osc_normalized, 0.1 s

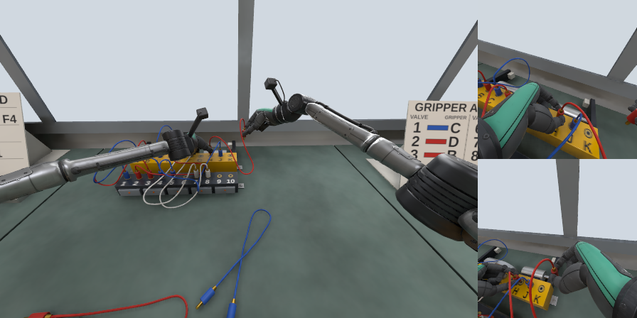R 758 -55 150, 0 69 -72, 100 0 0, 3, tips 15 34 124, 16 58 125, 6 45 63, -10 43 56, -22 42 51. L 735 81 94, 47 -54 -70, -79 -61 -6, 3, tips 15 -33 125, 16 -59 126, 6 -45 64, -10 -43 57, -22 -41 52. Base. Camera 191 -4 428, 81 -4 -58, -4 -100 1

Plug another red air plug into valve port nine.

[0.000, 0.000, 0.000, 0.000, 0.000, 0.000, 0.99, 0.000, 0.000, 0.000, 0.000, 0.000, 0.000, 0.000, 0.000, 0.000, 0.000, 0.000, 0.000, 0.000, 0.000, 0.000, 0.001, -0.002, -0.010, 0.000, 0.000, 0.000, 1.00, 0.000, 0.000, 0.000, 0.000, 0.000, 0.000, 0.000, 0.000, 0.000, 0.000, 0.000, 0.000, 0.000, 0.000, 0.000, 0.000, 0.000, 0.000]
